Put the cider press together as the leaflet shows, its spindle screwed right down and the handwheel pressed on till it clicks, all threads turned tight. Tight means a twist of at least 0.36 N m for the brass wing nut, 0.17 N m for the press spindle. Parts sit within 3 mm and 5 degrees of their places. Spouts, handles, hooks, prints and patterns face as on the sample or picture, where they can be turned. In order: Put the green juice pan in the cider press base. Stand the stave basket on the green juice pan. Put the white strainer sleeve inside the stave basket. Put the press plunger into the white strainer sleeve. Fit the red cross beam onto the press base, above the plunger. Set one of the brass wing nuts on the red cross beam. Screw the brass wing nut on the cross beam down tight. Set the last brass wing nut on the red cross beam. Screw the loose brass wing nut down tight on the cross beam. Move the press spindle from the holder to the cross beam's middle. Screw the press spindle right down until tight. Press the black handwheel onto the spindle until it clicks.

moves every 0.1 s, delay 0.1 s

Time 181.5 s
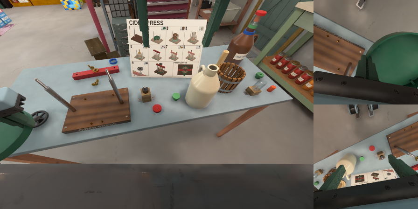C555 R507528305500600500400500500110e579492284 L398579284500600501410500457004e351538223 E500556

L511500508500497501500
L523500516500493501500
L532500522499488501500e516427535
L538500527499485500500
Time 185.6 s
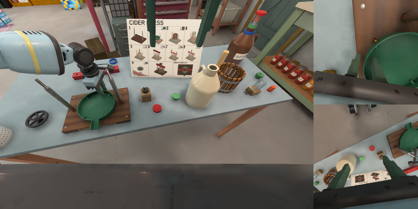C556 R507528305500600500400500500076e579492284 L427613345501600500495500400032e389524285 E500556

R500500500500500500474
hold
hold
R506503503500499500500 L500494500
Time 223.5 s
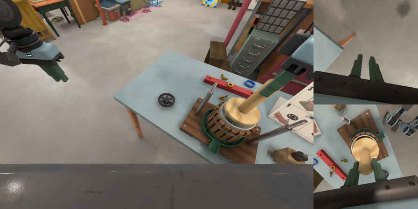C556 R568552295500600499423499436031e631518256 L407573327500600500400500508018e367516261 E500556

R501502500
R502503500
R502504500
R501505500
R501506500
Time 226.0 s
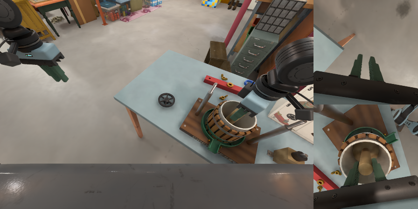C556 R569586295500600499423499436031e635531255 L407573328500600500400500508018e367516261 E500556

hold
hold
hold
hold
R500493500
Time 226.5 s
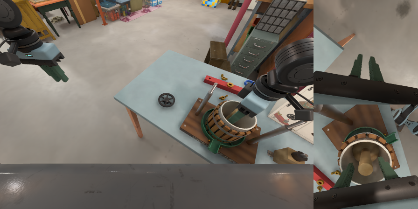C556 R569586295500600499423499436062e635531255 L407573328500600500400500508018e367516261 E500556

R500480500
R502469502
R505464507500498500500e498486500
R511471517500497500500e499488500
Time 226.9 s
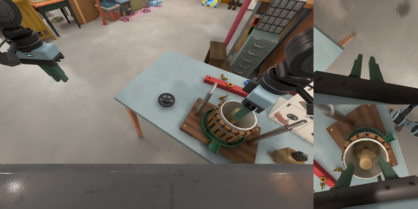C556 R569579296500600499423500436062e634529255 L407573328500600500400500508018e367516261 E500556

R520485530500496500500
R527501540500494500500
R531514546500493500500
R532522547500493500500
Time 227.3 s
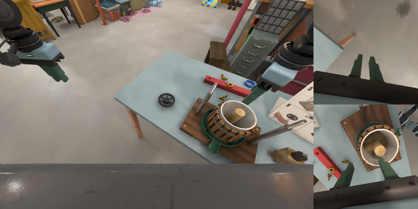C556 R577572308500600499428499431062e634527256 L407573328500600500400500508018e367516261 E500556

R532527546500492499500e492506513
R531529546501491499500
R530529546501492499500
R530530545501492500500
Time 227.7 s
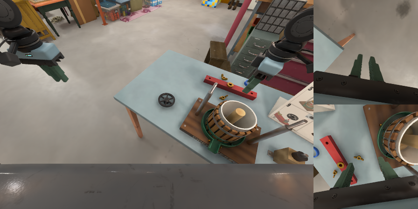C556 R590582328500600499437499423062e630529262 L407573327500600500400500508018e367516261 E500556

R530532545501492500500
R528532541501493499500
R523531534501495499500
R517528525501497499500e482510518
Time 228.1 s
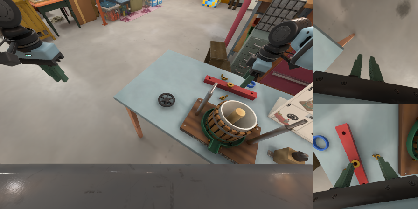C556 R603595347500600499446499416062e622535273 L407573327500600500400500508018e367516261 E500556

R510525516
R505518508501499500500
R502509503
hold
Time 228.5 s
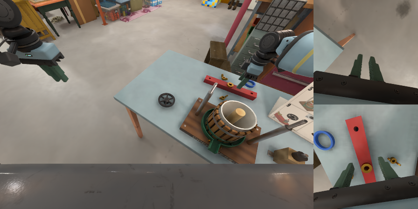C556 R608605355500600499449499414062e616540279 L407573327500600500400500508018e367516261 E500556

hold
hold
R500500500500500500508
hold
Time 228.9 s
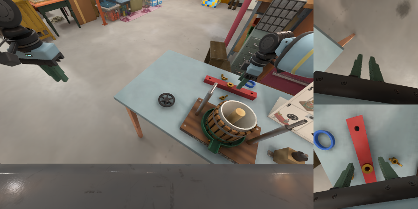C556 R608606355500600500449500414062e616540279 L407573328500600500400500508018e367516261 E500556

hold
hold
R500506501
R499516503
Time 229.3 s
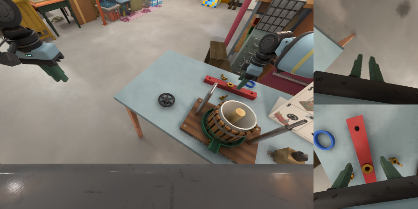C556 R608606355500600500449500414070e616540279 L407573327500600500400500508018e367516261 E500556

R498523503501499499500
R499523502
R500520500500500500500
R501517500
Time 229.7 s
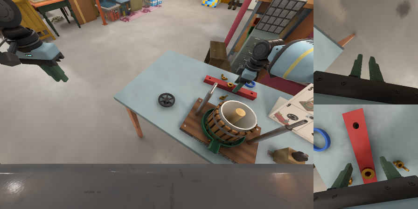C556 R607614356500600501449501414070e615544280 L407573327500600500400500508018e367516261 E500556

R500511500
R500505500
hold
hold
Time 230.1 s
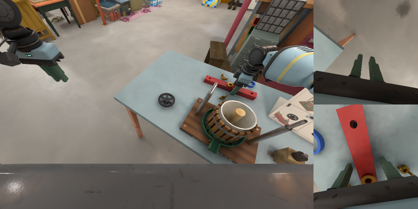C556 R607619356500600500449500414070e613546280 L407573327500600500400500508018e367516261 E500556

hold
R500500500500500500460
R500500500500500500460
R500500500500500500460
R500500500500500500460
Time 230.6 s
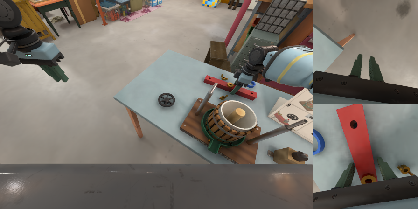C556 R607619356500600500449500414050e613546281 L407573327500600500400500508018e367516261 E500556

R500500500500500500460
hold
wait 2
R499486499
R498472496e509483494
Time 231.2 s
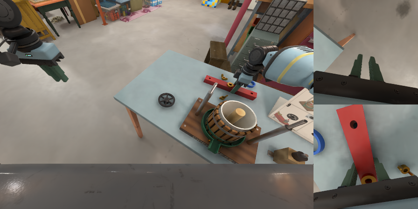C556 R607619356500600500449500414039e613546281 L407573327500600500400500508018e367516261 E500556

R494459490e515476489
R490453482500501500500
R487452475
R485455470500502501500
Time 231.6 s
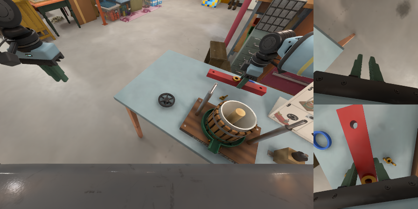C556 R604601350501600501449501414039e619538276 L407573328500600500400500508018e367516261 E500556

R483457467
R481459465499501501500
R480461464499501501500e514486480
R480463463500502501500e512486479
